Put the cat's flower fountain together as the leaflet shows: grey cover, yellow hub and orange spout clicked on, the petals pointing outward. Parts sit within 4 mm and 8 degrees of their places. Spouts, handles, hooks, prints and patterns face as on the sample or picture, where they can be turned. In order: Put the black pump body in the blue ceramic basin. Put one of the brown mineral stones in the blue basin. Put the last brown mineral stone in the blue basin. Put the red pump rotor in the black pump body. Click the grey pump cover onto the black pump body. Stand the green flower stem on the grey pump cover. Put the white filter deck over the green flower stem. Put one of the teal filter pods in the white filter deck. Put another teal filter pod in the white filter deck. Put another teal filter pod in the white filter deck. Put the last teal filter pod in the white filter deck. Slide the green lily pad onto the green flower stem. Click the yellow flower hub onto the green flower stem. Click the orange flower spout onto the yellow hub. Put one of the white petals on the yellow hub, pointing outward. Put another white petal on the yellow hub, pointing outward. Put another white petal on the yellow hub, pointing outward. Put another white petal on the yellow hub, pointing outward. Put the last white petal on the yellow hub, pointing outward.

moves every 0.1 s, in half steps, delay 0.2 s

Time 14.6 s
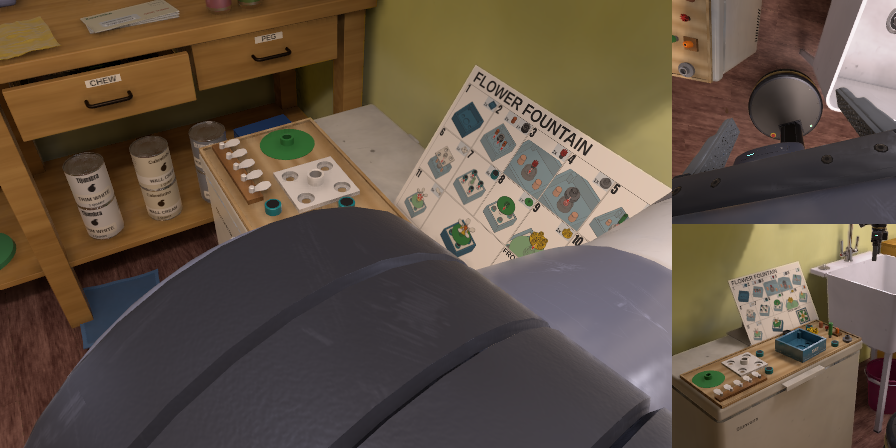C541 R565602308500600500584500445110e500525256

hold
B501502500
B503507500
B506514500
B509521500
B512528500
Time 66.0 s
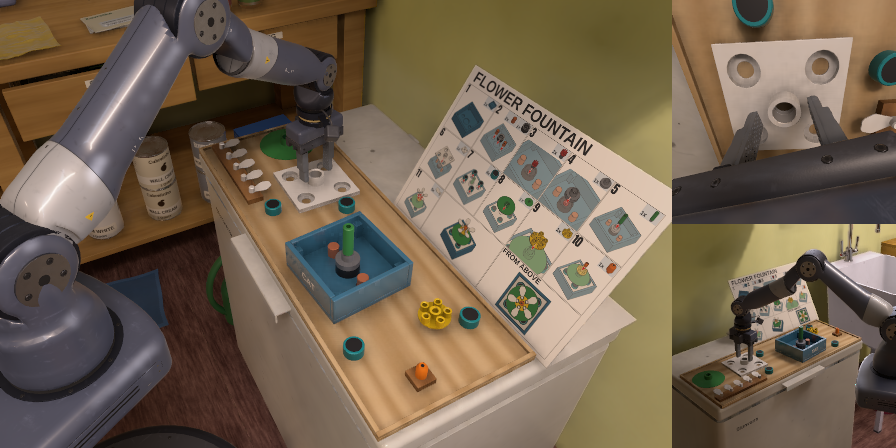C541 R490677484500600500424500435052e450570427

hold
R499498498
hold
hold
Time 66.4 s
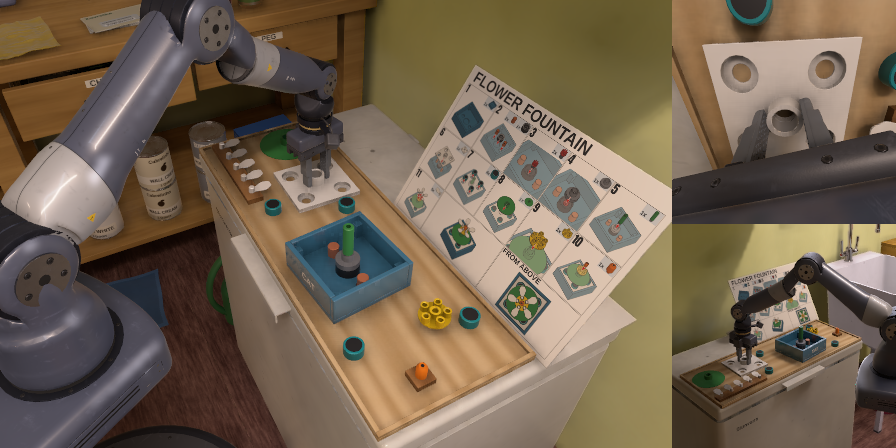C541 R490680484500600500424500435034e450571428

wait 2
R499472496
R499446488
R505426464500498500500
R510418437500496500500
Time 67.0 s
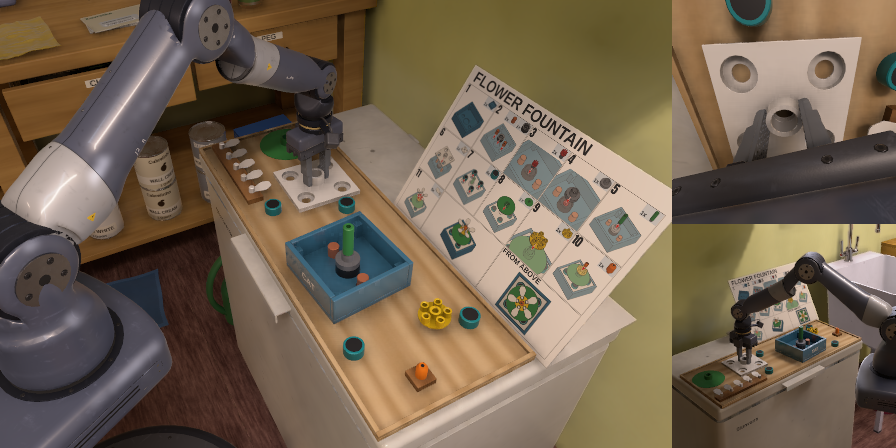C541 R490678484500600500424500435034e450570427

R513420418500496500500
R517432409500496500500
R520444402501496502500
R521452399499496502500
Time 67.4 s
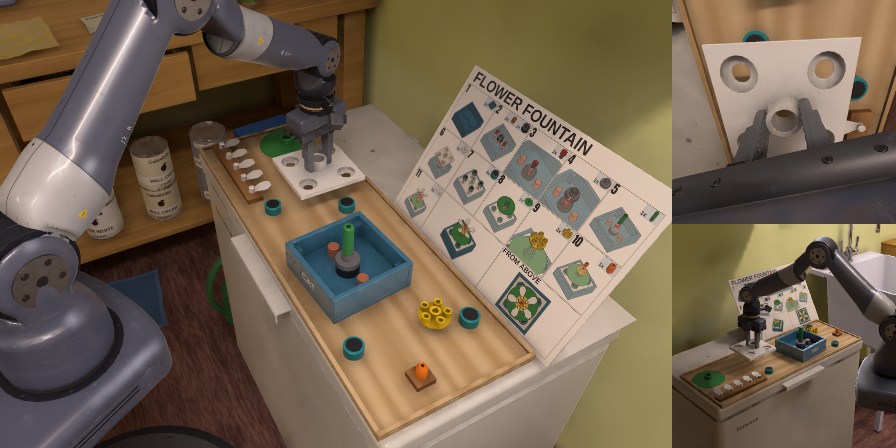C541 R492661472501600500426501433034e448555416

R522460397498496501500
R522468395
R525474392500496500500
R528480393
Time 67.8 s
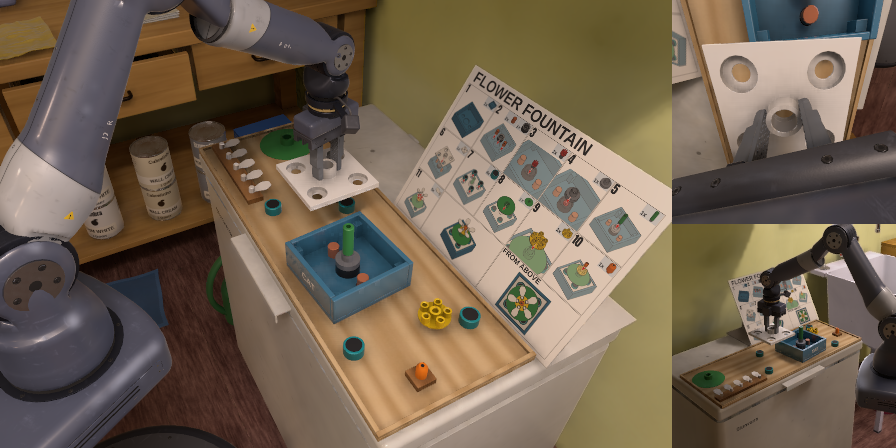C541 R496650450500600500428500431034e446544401

R526490402500496500500
R524498417498496499500
R518504442498496499500
R513506462
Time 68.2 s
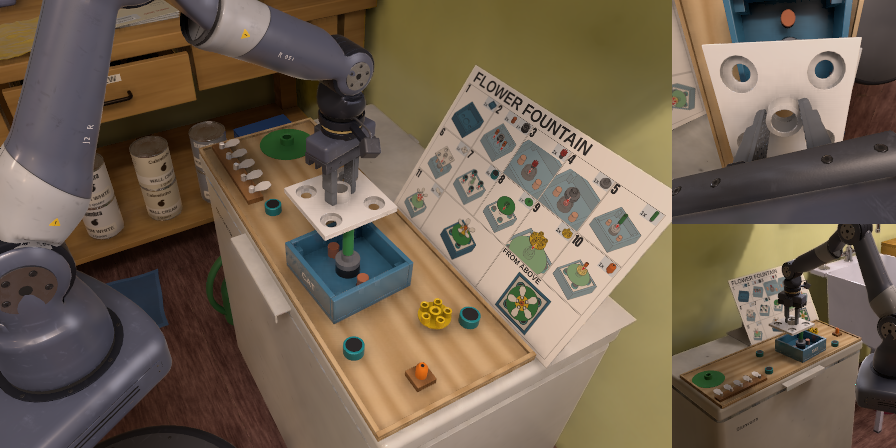C541 R502647427500600501430500429034e446538389

R508504481
hold
hold
hold
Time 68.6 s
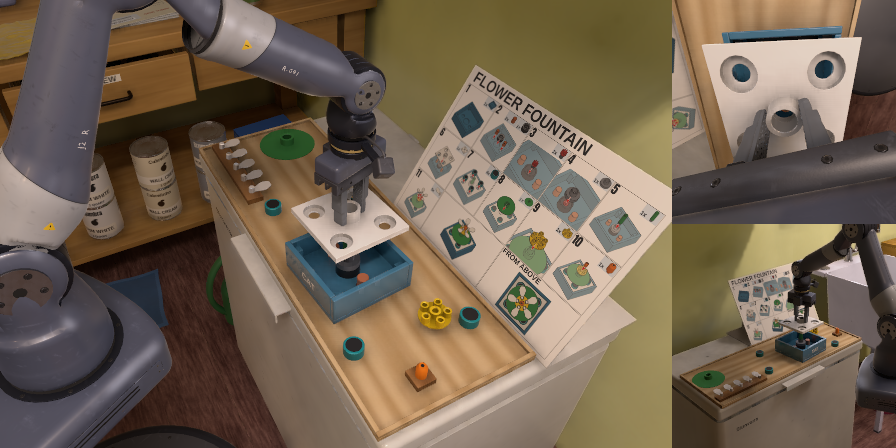C541 R506648418500600500431500427034e447537385

hold
hold
R498500501
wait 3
R496500501
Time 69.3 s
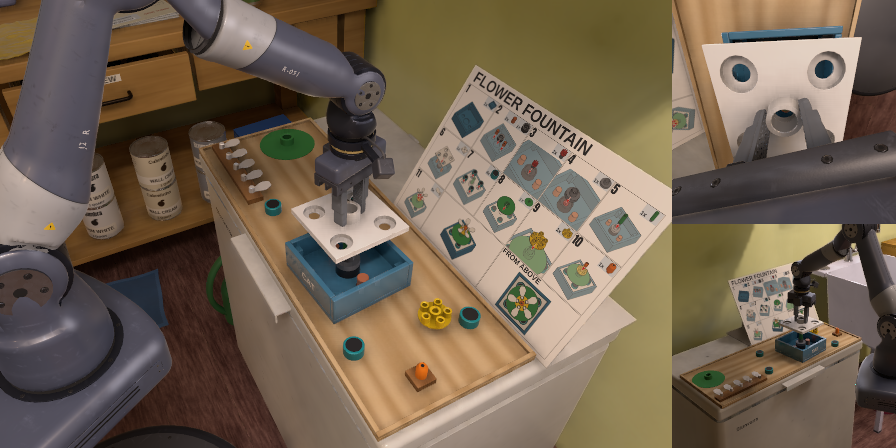C541 R505648418500600500431500427034e447537385

R495502503
R497504503500498500500
R498506501
R500512500
R500518500
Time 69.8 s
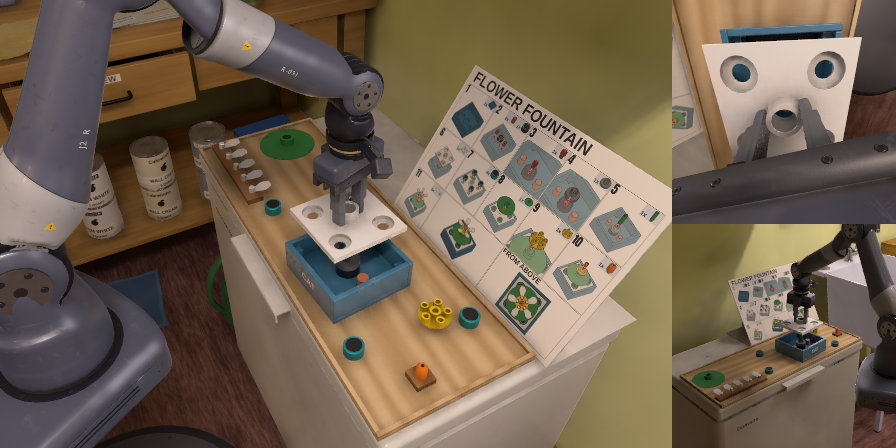C541 R505649419500600500432500427034e447537386

R499526498
R499534498
R499538498
R499538498
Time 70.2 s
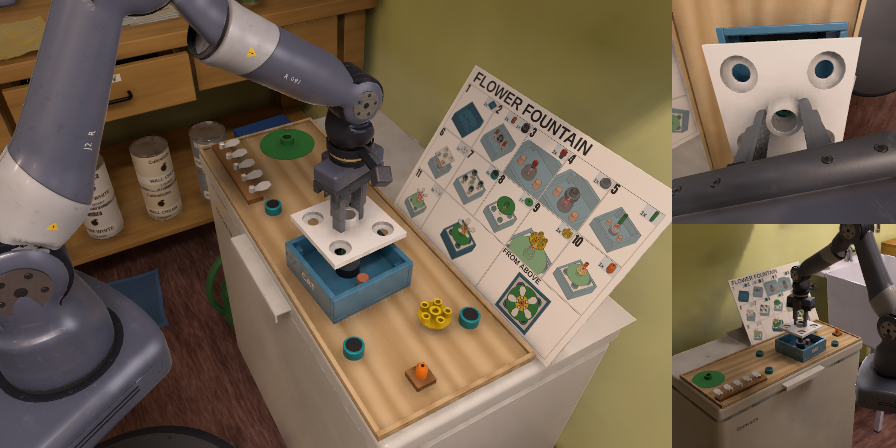C541 R505653419500600500432500427034e449539387

R498534499
R498528501
R498516501
R499504498
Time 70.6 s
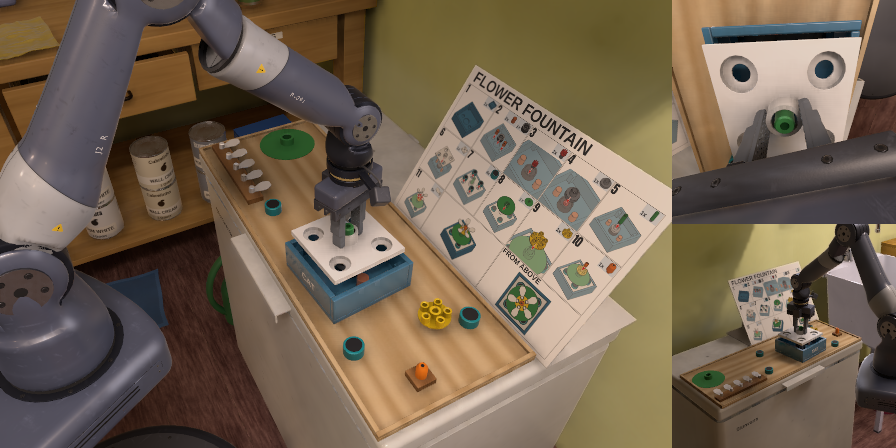C541 R505661419500600500432500427034e453542389

R499498498
hold
hold
hold
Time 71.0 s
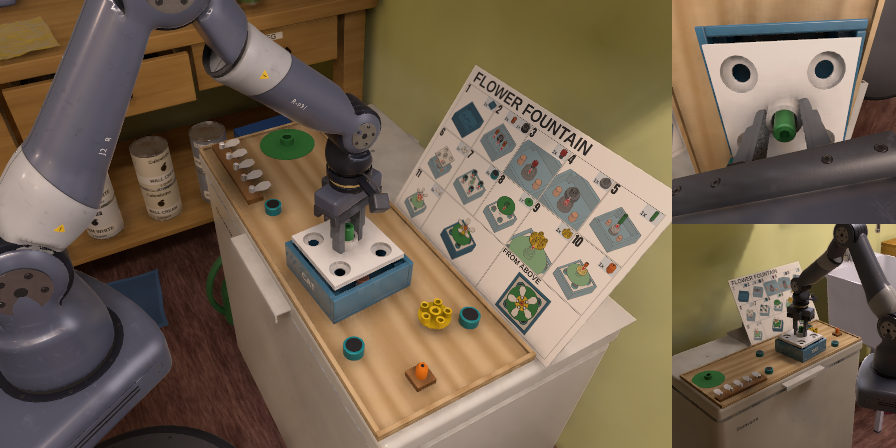C541 R505664419500600500432500427034e454543390

R499500498
R499504498
R499508498
R498510499
R498510499
R498514499
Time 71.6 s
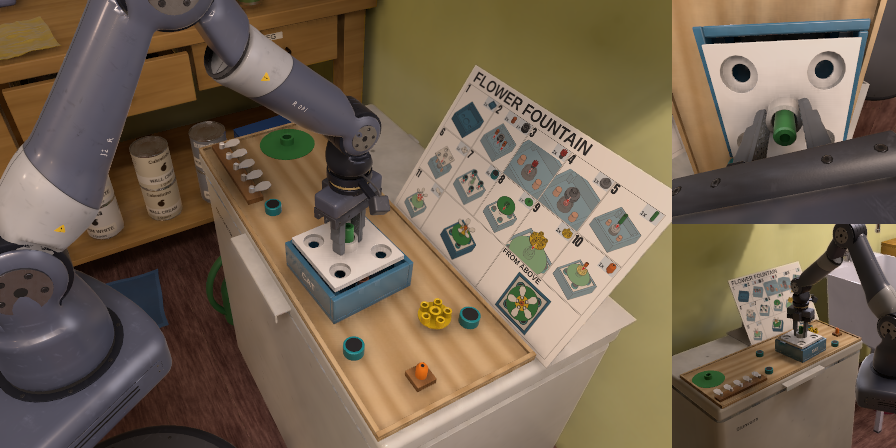C541 R505665419500600500432500427034e455544390

R498518499
R498520499
hold
hold
R498506499
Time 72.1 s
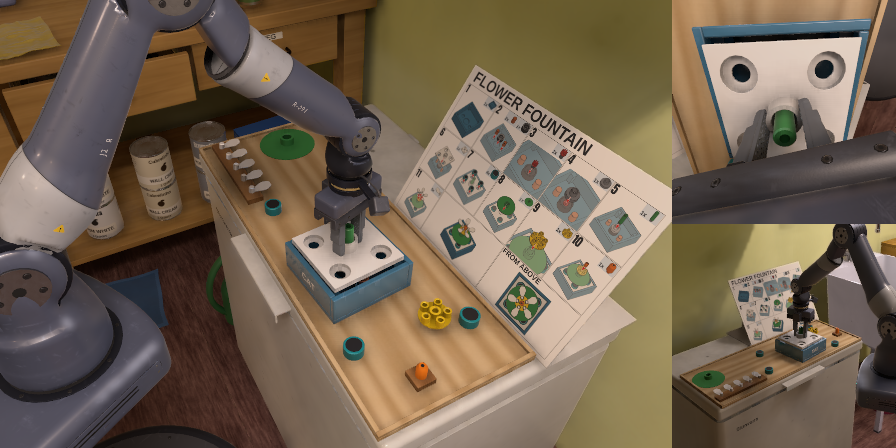C541 R505665419500600500432500427034e455544391

R498494499
R498492499
R500492500
hold
hold
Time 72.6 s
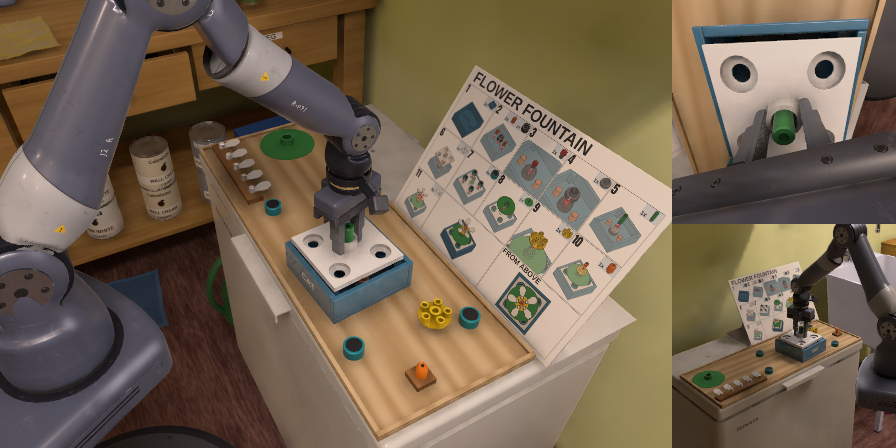C541 R505664419500600500432500427034e455544390

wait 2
R499500498
R499502498
R499506498
R499508498
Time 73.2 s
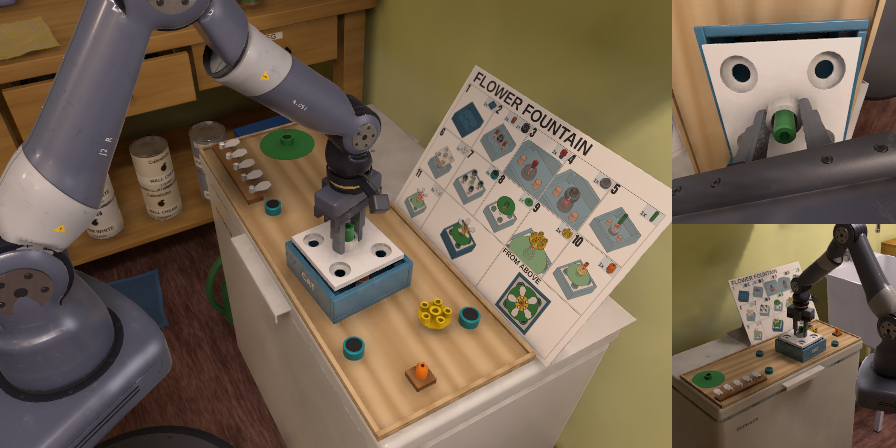C541 R505664419500600500432500427034e455544390

R499510498
R499512498
R500498500
hold
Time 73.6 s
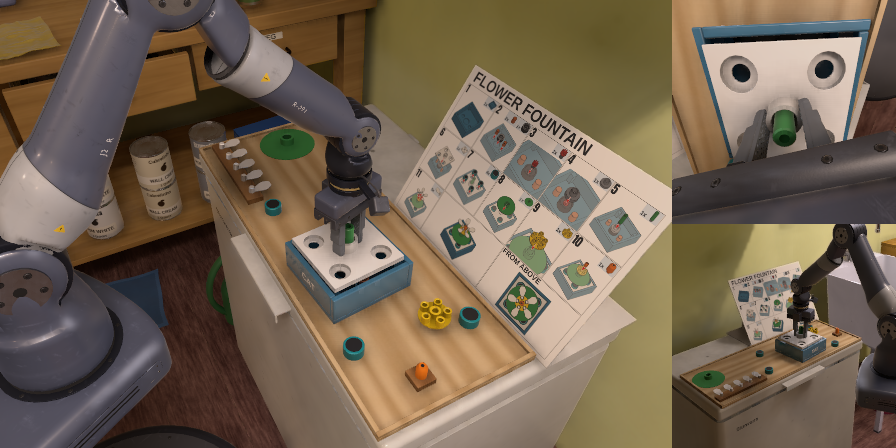C541 R505665419500600500432500427034e455544391

hold
hold
hold
hold
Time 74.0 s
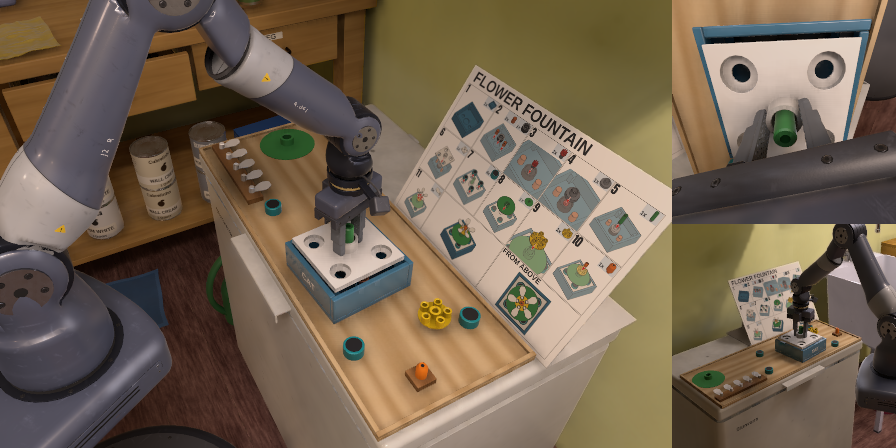C541 R505665419500600500432500427034e455544390

R498496499
R498492499
hold
R499496498
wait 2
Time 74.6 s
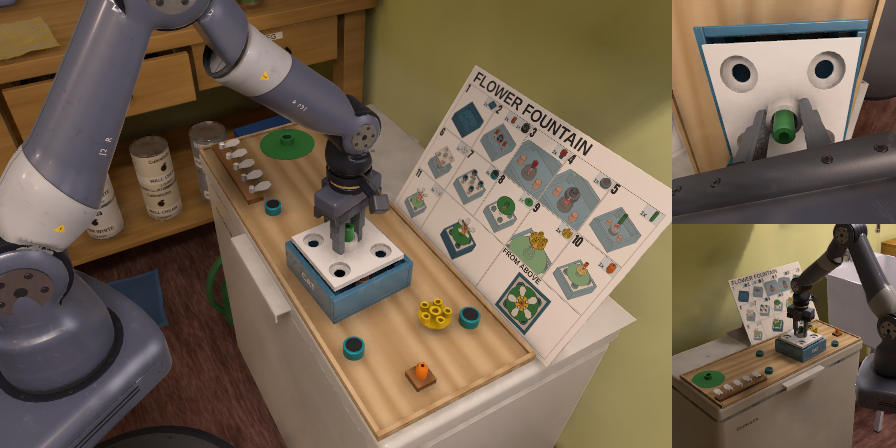C541 R505664419500600500432500427034e455544390

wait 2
R498500501502502501500
R498502501
R499506498
R499508498
R499510498
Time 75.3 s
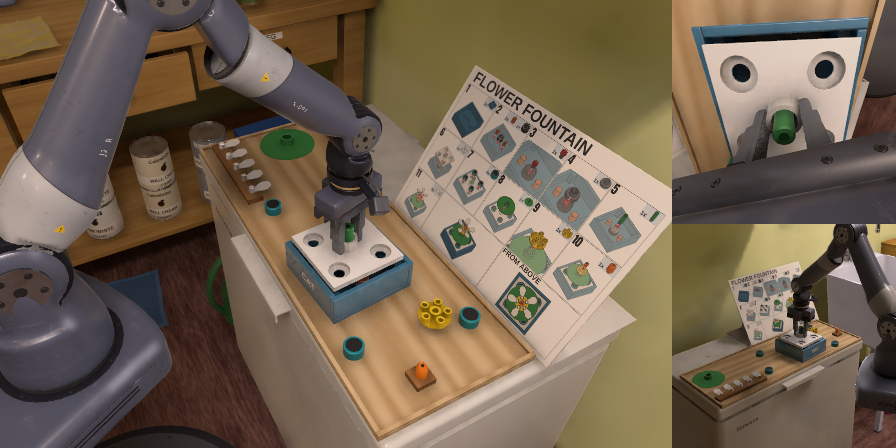C541 R505665419500600501431500427034e455544390

R498512499
R500498500
hold
hold
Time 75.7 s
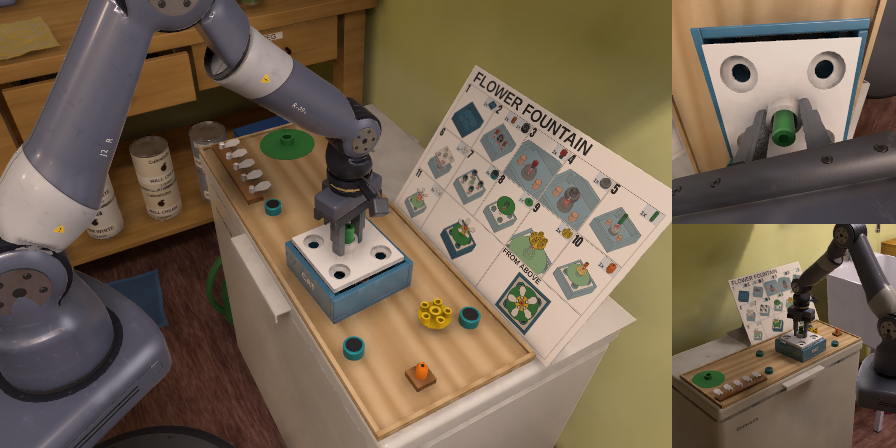C541 R505665419500600501431500428034e455544390

R498500499
hold
hold
R499496498
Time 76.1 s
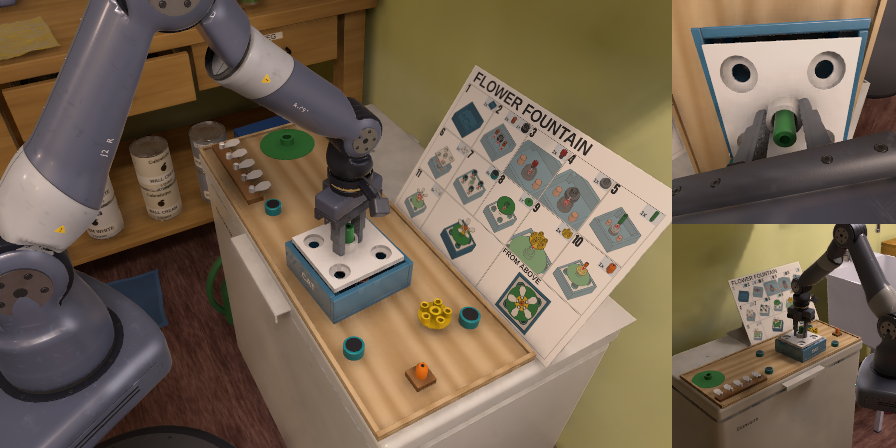C541 R505665419500600501431500427034e455544390

R499492498
R500492500
hold
hold
hold
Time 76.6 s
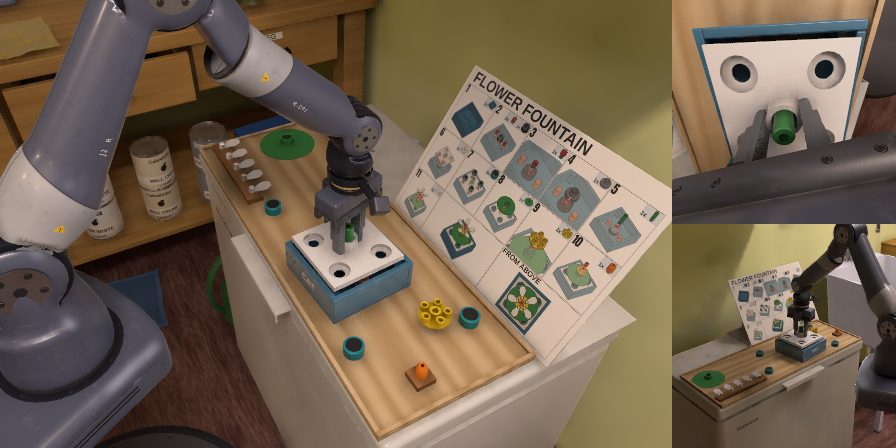C541 R505664419500600501431500427034e455544390

hold
R501500496498498499500
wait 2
R499502498
R499506498
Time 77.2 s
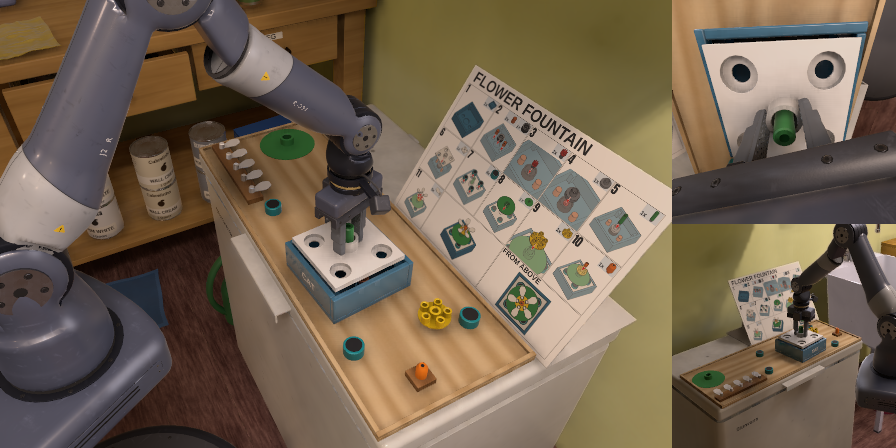C541 R505664419500600500432500427034e455544390

R499508498
R499508498
R499508498
R500510500
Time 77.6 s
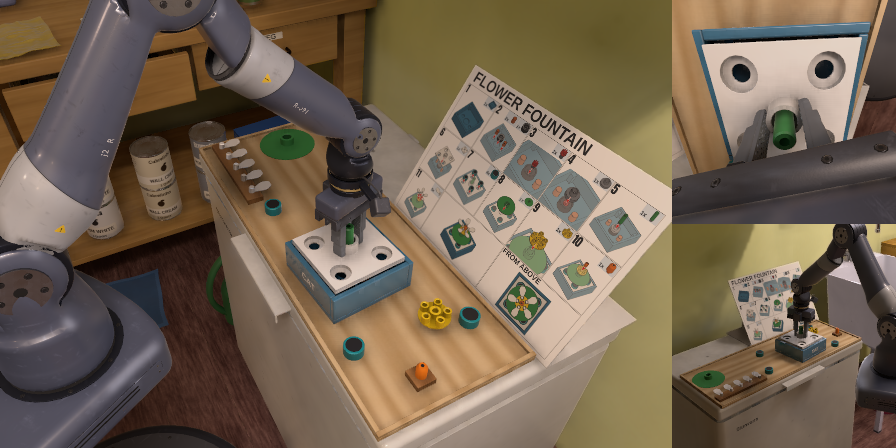C541 R505666418500600500432500427034e455544390

R498508501
R498504499
R499500498
hold
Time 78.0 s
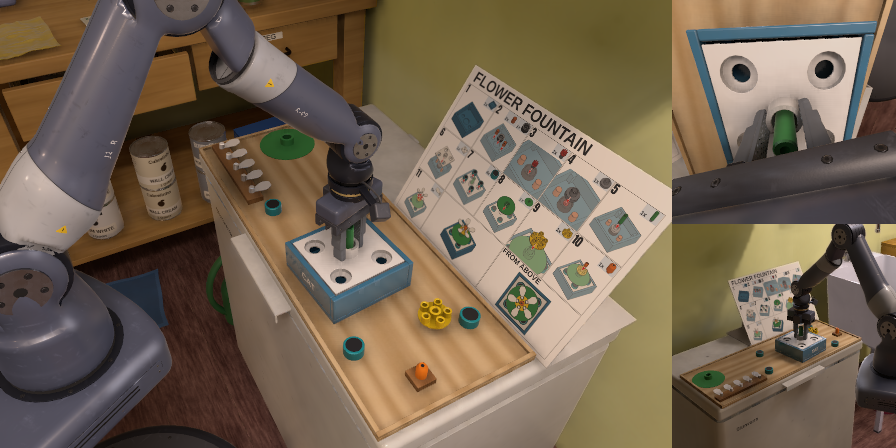C541 R505668419500600500432500427034e457545391

hold
hold
R498500499500500500510
R498500499500498500508
